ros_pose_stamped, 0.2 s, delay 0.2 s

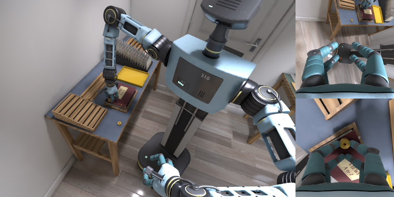R 216 -462 863, 0 0 -100, -10 -99 0, 18, tips 18 -17 130, 19 17 131, -19 7 127, -19 -7 127. L 453 80 1113, -24 -63 -74, -90 -14 41, 31, tips 19 24 131, 19 -23 131, -19 -23 131, -19 23 131. Base. Camera 638 140 1667, -56 -39 -73, -66 74 11
right_pose: {position: {x: 0.2162, y: -0.4619, z: 0.8627}, orientation: {x: 0.999, y: -0.052, z: 0.001, w: 0.001}}
right_gripper: {position: 0.0182}
right_thumb: {thumb_x: 0.0183, thumb_y: -0.0171, thumb_z: 0.1302}
right_index: {index_x: 0.0186, index_y: 0.0173, index_z: 0.1311}
right_middle: {middle_x: -0.0186, middle_y: 0.0074, middle_z: 0.1272}
right_ring: {ring_x: -0.0186, ring_y: -0.0069, ring_z: 0.1272}
left_pose: {position: {x: 0.4531, y: 0.0801, z: 1.1126}, orientation: {x: 0.750, y: -0.555, z: 0.097, w: 0.346}}
left_gripper: {position: 0.0307}
left_thumb: {thumb_x: 0.0186, thumb_y: 0.0235, thumb_z: 0.1313}
left_index: {index_x: 0.0186, index_y: -0.0234, index_z: 0.1314}
left_middle: {middle_x: -0.0186, middle_y: -0.0228, middle_z: 0.1312}
left_ring: {ring_x: -0.0186, ring_y: 0.0228, ring_z: 0.1314}
base: {forward: 0.0000, left: 0.0000, turn_left: 0.000}

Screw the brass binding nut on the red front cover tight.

right_pose: {position: {x: 0.2280, y: -0.4463, z: 0.8621}, orientation: {x: 0.832, y: -0.555, z: 0.000, w: 0.001}}
right_gripper: {position: 0.0035}
right_thumb: {thumb_x: 0.0185, thumb_y: -0.0103, thumb_z: 0.1279}
right_index: {index_x: 0.0186, index_y: 0.0044, index_z: 0.1267}
right_middle: {middle_x: -0.0186, middle_y: 0.0059, middle_z: 0.1266}
right_ring: {ring_x: -0.0186, ring_y: -0.0053, ring_z: 0.1265}
left_pose: {position: {x: 0.4529, y: 0.0800, z: 1.1127}, orientation: {x: 0.750, y: -0.555, z: 0.098, w: 0.346}}
left_gripper: {position: 0.0309}
left_index: {index_x: 0.0186, index_y: -0.0241, index_z: 0.1315}
left_middle: {middle_x: -0.0186, middle_y: -0.0226, middle_z: 0.1313}
left_ring: {ring_x: -0.0186, ring_y: 0.0227, ring_z: 0.1314}
base: {forward: -0.0001, left: 0.0000, turn_left: 0.000}
